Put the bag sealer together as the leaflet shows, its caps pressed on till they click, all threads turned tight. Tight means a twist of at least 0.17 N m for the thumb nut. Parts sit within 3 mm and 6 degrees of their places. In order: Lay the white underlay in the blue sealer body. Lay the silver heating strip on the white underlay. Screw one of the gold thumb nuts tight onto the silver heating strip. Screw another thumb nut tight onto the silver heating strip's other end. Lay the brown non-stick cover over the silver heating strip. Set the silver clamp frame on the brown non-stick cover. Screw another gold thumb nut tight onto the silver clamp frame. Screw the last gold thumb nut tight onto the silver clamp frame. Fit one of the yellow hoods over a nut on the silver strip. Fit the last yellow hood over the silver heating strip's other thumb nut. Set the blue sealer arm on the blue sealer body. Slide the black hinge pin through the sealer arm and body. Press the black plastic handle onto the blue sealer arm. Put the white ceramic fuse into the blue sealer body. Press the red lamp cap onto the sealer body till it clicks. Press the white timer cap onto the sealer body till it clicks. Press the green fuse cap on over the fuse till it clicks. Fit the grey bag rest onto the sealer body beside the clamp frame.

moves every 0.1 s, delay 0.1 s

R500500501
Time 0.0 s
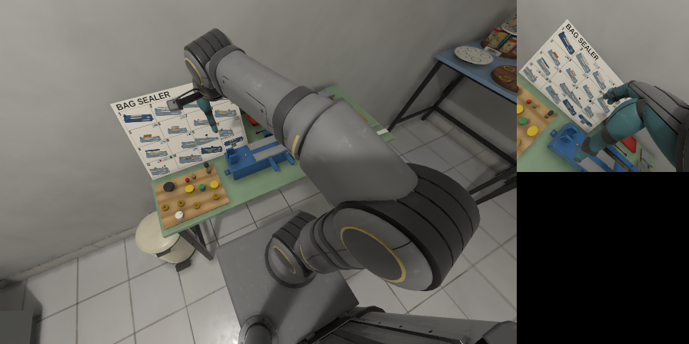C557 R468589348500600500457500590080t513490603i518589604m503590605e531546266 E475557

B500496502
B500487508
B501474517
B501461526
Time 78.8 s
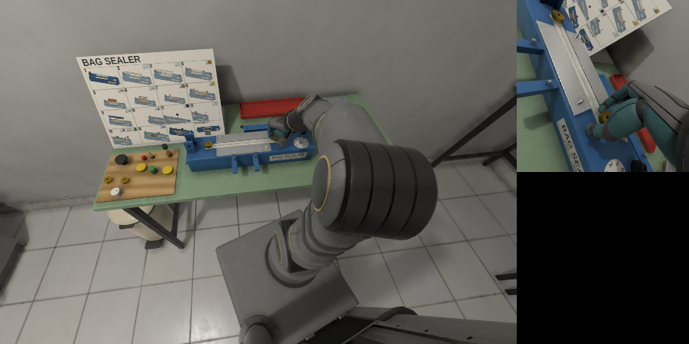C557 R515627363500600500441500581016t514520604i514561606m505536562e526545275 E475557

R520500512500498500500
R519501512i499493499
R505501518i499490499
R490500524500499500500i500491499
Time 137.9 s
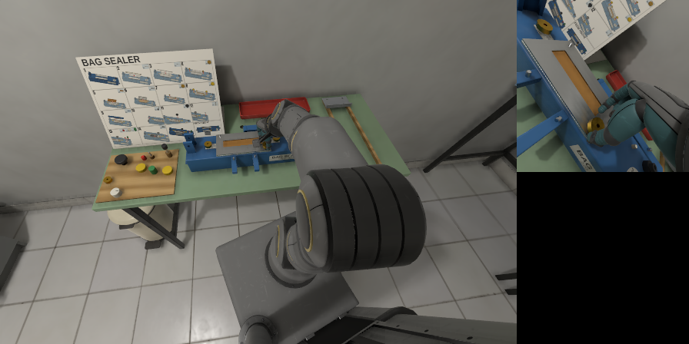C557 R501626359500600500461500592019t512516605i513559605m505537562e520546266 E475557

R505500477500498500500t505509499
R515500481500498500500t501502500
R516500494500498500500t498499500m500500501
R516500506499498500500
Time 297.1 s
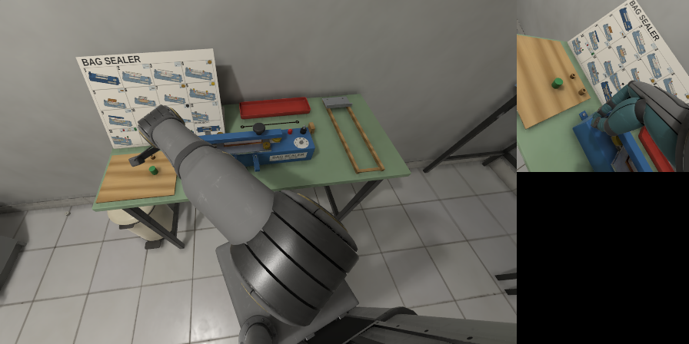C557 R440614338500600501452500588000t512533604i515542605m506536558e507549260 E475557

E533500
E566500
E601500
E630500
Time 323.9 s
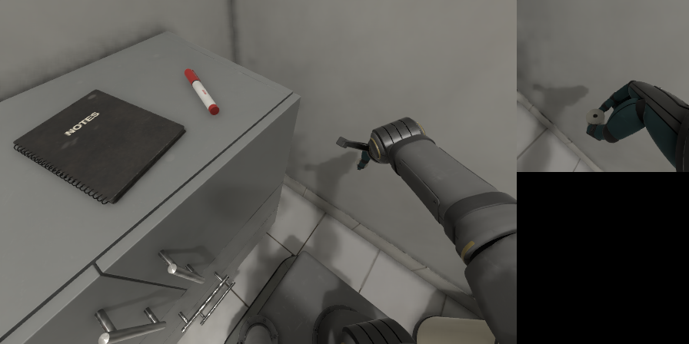C557 R570612330500600500560500580012t513521605i513554605m506537553e551545232 E540557

R501474500e500474499
R501474500e500474499
R500475500e500474500
R500475500e500474500
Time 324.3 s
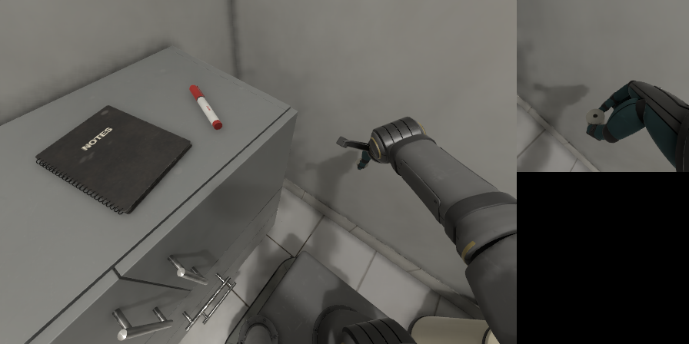C557 R570612330500600500560500580012t513521605i513554605m506537553e551545232 E540557

R500474500e500474499
R501474500e500474499
R501474500e500474500
R501474500e500474500
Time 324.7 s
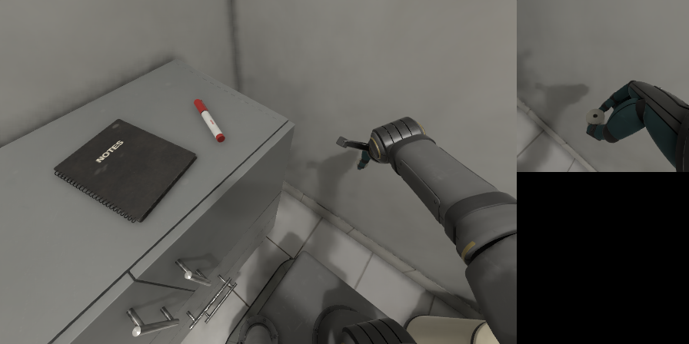C557 R570612330500600500560500580012t513521605i513554605m506537553e551545232 E540557

R500474500e500474500
R500474500e500474500
R501473500e500474499
R501474500e500474499
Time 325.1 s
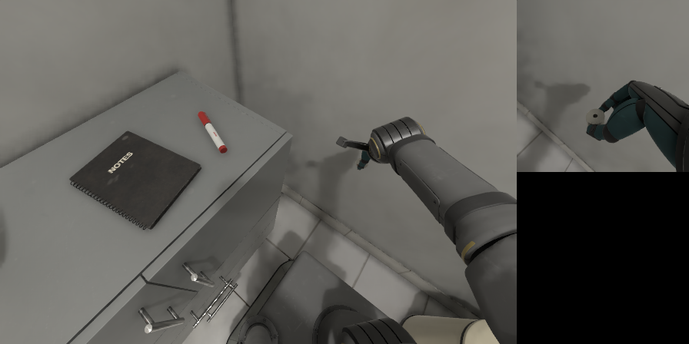C557 R570612330500600500560500580012t513521605i513554605m506537553e551545232 E540557

R501474500e500474499
R500475500e500474500
R501474500e500474499
R501474500e500474499
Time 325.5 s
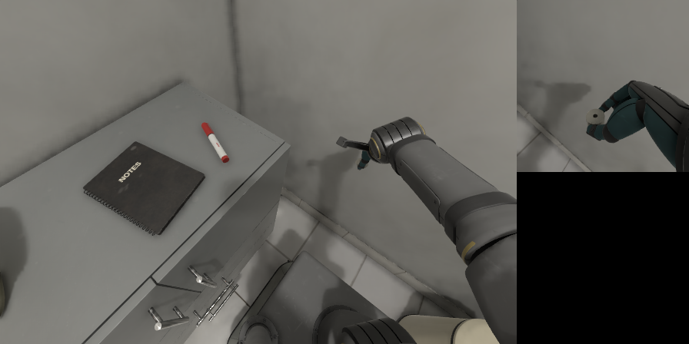C557 R570612330500600500560500580012t513521605i513554605m506537553e551546232 E540557

R501474500e500474500
R500473500e500474499
R500474500e500474500
R501474500e500474499
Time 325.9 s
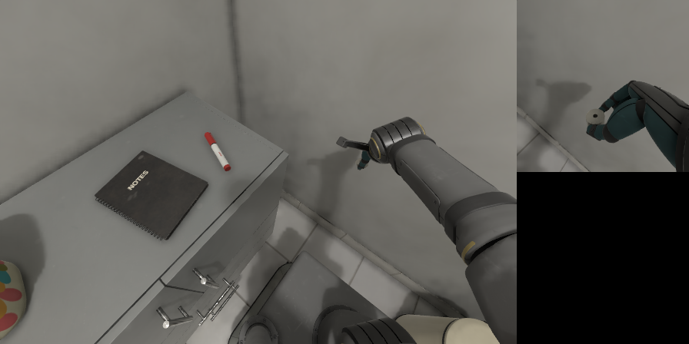C557 R570612330500600500560500580012t513521605i513554605m506537553e551546232 E540557

R501474500e500474500
R501474500e500474499
R501475500e500474500
R501474500e500474500
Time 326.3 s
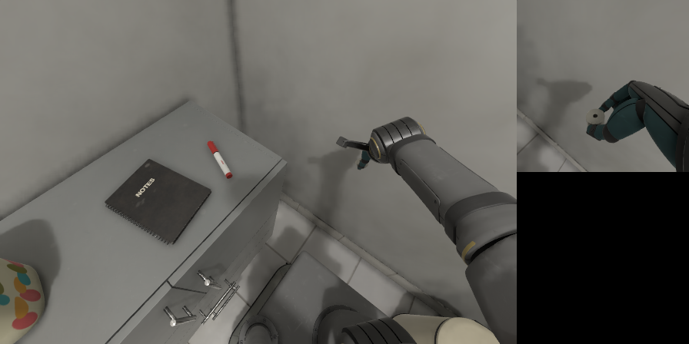C557 R570612330500600500560500580012t513521605i513554605m506537553e551546232 E540557

R501475500e500474500
R501474500e500474499
R501475500e500474499
R501474500e500474499
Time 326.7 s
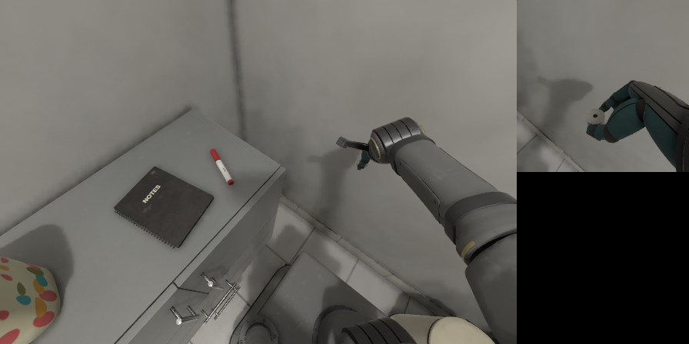C557 R570612330500600500560500580012t513521605i513554605m506537553e551545232 E540557

R501473500e500474499
R501474500e500474499
R501475500e499474500
R501477500e499474500
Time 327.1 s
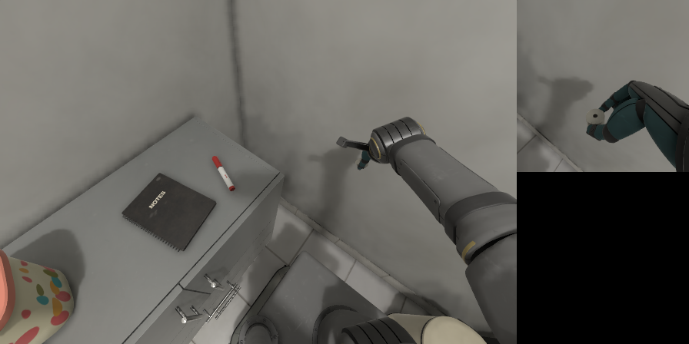C557 R570612330500600500560500580012t513521605i513554605m506537553e551545232 E540557

R501480500e499474501
R501484500e500480501
R501489500t502513497i501489497m500501499e500486500
R501493500e500493499
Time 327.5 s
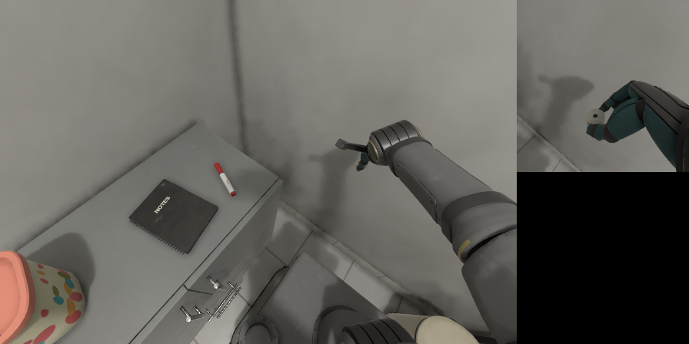C557 R571614330500600500560500580012t513521605i513554605m506538553e551545233 E540557

hold
hold
hold
hold
B496496500
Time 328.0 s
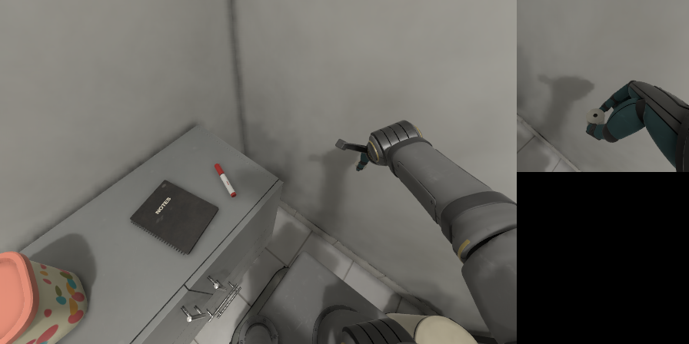C557 R571614330500600500560500580012t514521605i513555605m506538553e551545232 E540557

B487488500
B476478500
B466469501
B459461501
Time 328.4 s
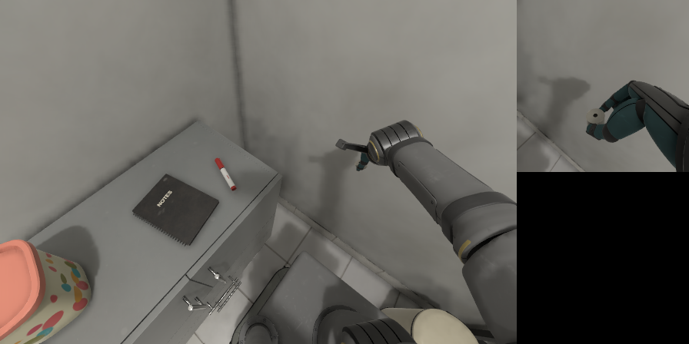C557 R571614330500600500560500580012t514521605i513555605m506538553e551545232 E540557

B454456501
R500499499 B452454501
Rt500513497 B451455501
B454458501
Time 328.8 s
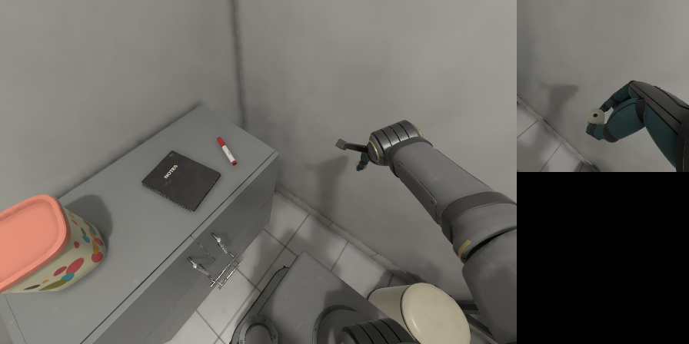C557 R570614330500600500560500580012t514521605i513555605m506538553e551545233 E540557

B459462501
B467469501
B476478500
B487488500
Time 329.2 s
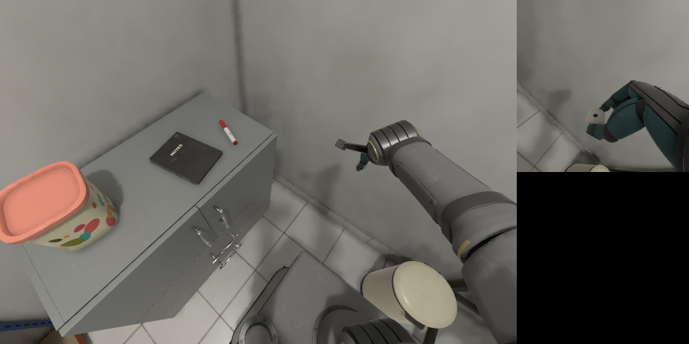C557 R570614331500600500560500580012t513521605i512555605m506538553e551545234 E540557

B496494500
B499495501
B499490502
B497483504
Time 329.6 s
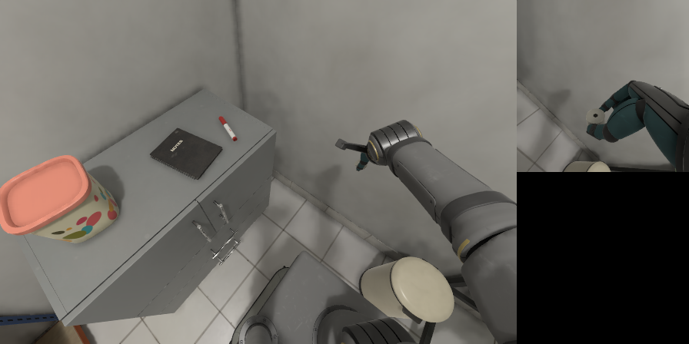C557 R571614330500600500560500580012t513521605i512555605m506538553e551545233 E540557

B496477505
B495472506
B495466507
B494460509
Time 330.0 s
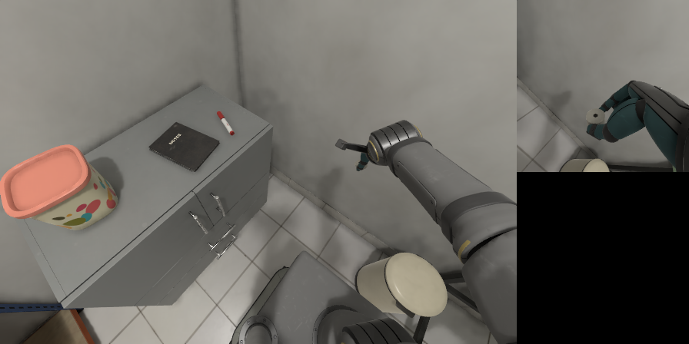C557 R571614330500600500560500580012t513521605i512555605m506538553e550545234 E540557

B492455510
B491451510
B491447511
B491442512
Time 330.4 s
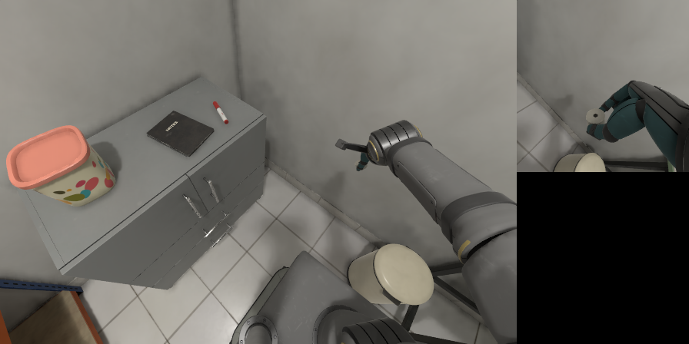C557 R571614330500600500560500580012t513521605i512555605m506538553e551545232 E540557

B490438514
Rt499512496i502487496 B489434514
B488431515
B488428515
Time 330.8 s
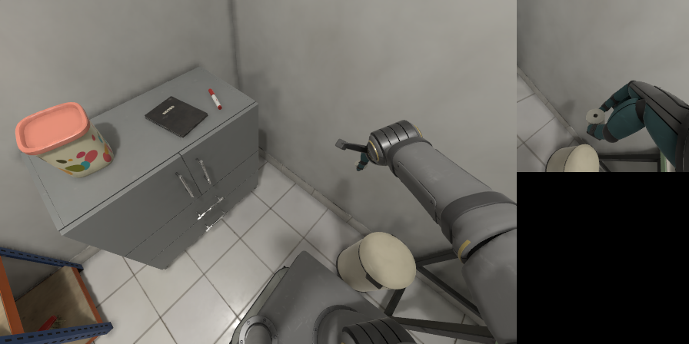C557 R570614330500600500560500580012t512521604i513555605m506538553e549545235 E540557

B488426516
B487424516
Rt502512497 B487422517
B487420517
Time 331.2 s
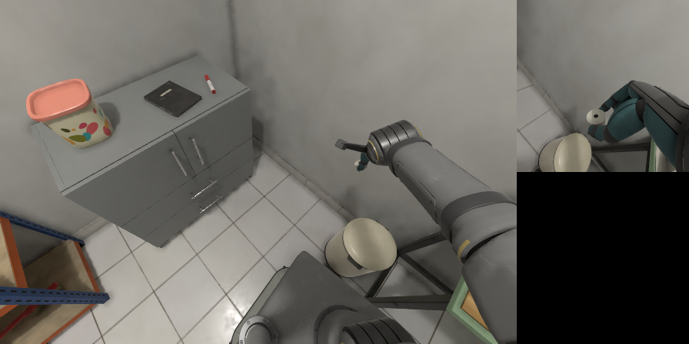C557 R570614330500600500560500580012t511521604i513554605m506538553e551545232 E540557

B487420517
B487420517
B487420517
B487420517
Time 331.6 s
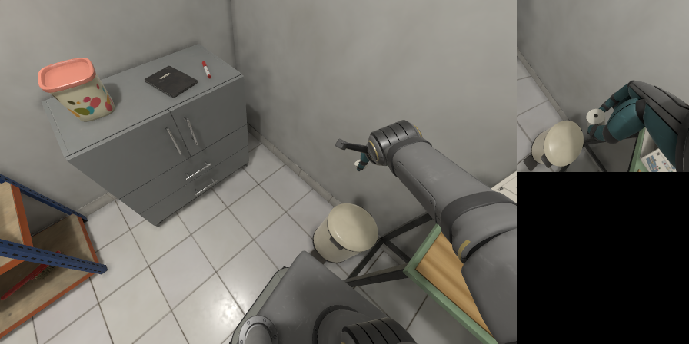C557 R570614330500600500560500580012t512521604i513554605m506538553e549545235 E540557

B487421517
B487423516
R501500500 B487425516
B488427515
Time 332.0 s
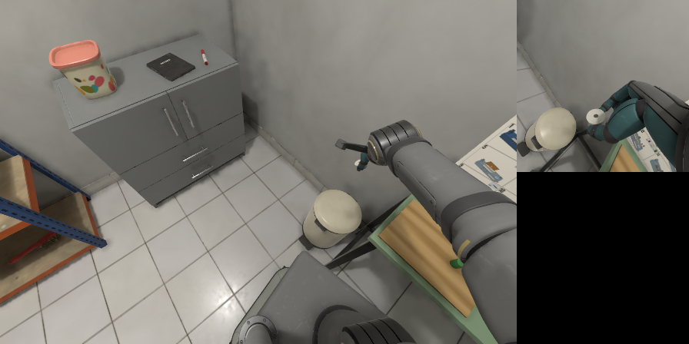C557 R570614330500600500560500580012t512521604i513554605m506538553e549545235 E540557

B489430515
B489433514
B489436514
B490440513
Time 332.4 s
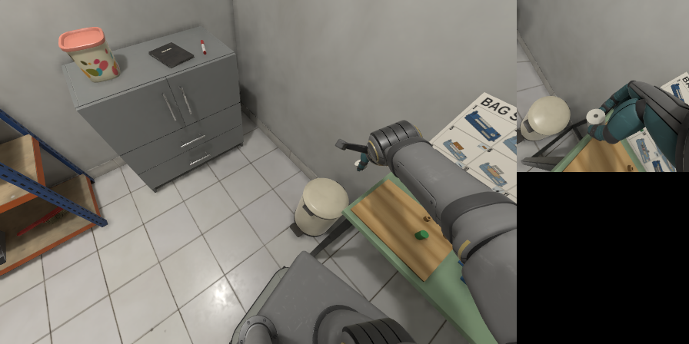C557 R570614330500600500560500580012t512521604i513554605m506538553e551545232 E540557

B491444512
B491449511
B492453510
B493458509
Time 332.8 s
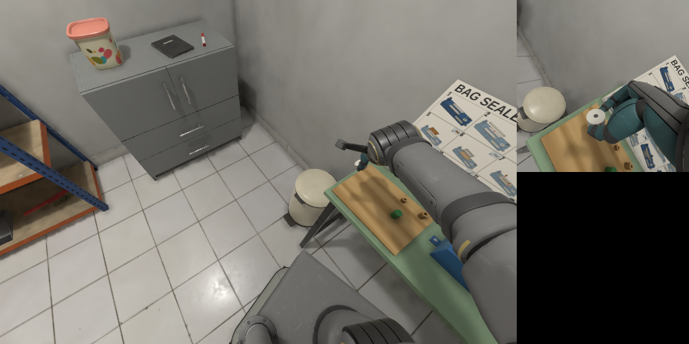C557 R570614330500600500560500580012t512521604i513554605m506538553e550545234 E540557

B494464508
B494470507
B495475505
B497480504
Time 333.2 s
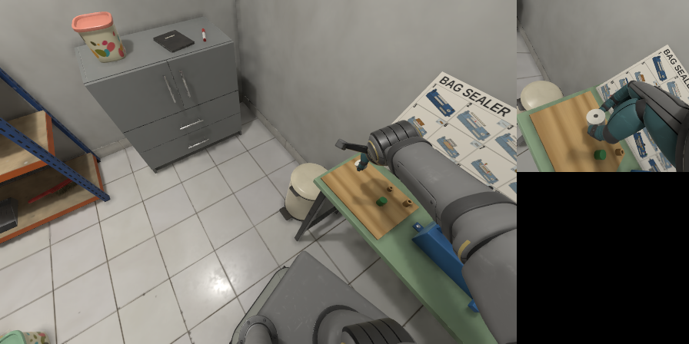C557 R570614330500600500560500580012t512521604i513554605m506538553e550545233 E540557

B498486503
B499492502
hold
Rt503512497i502488496
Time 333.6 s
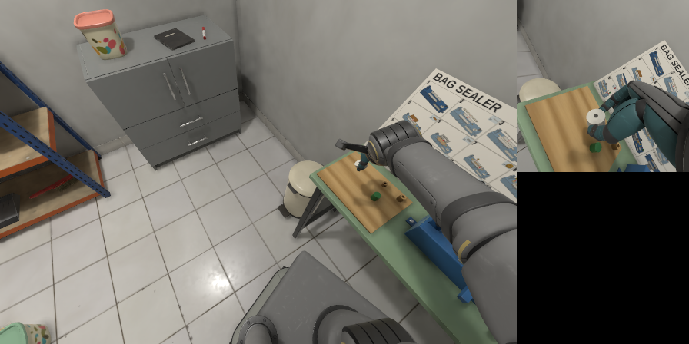C557 R570614330500600500560500580012t512521604i513554605m506538553e551545233 E540557

hold
hold
hold
E494500
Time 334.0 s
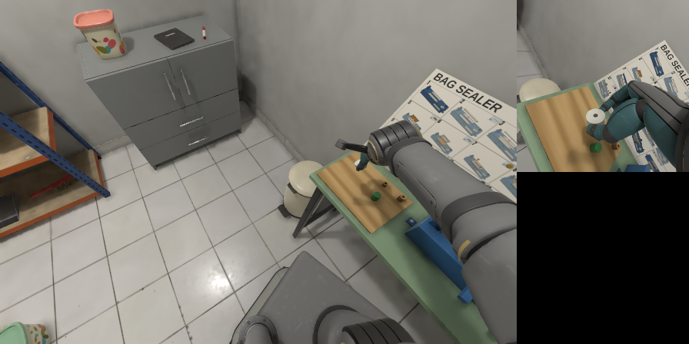C557 R570614330500600500560500580012t514521604i513554605m506538553e551545232 E540557

E475500
E444500
Rt500513497 E409500
E378500
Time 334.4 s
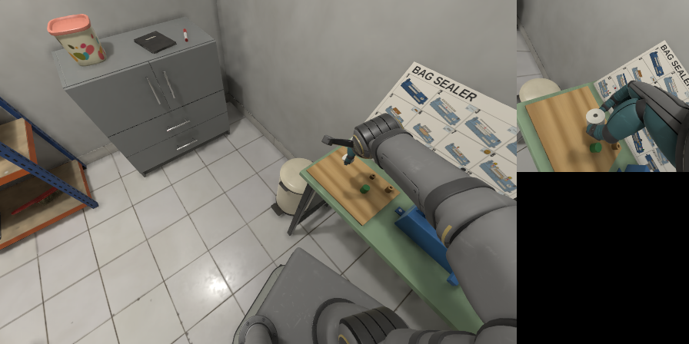C557 R553614341500600500545500589012t514521604i513554605m506538553e550545241 E531557

E356500
E347500
E350500
E367500
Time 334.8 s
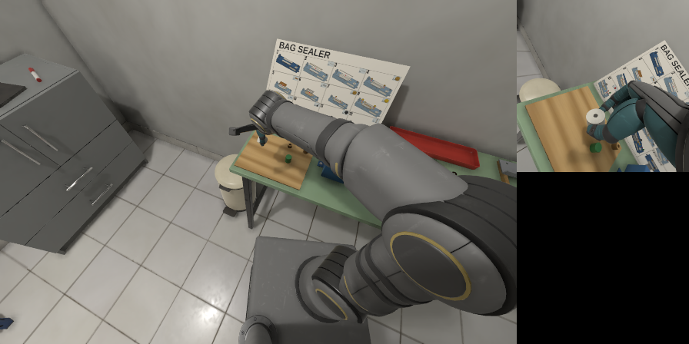C557 R483614352500600500488500599012t513521604i513554605m506538553e537545268 E497557

E396500
E433500
hold
hold
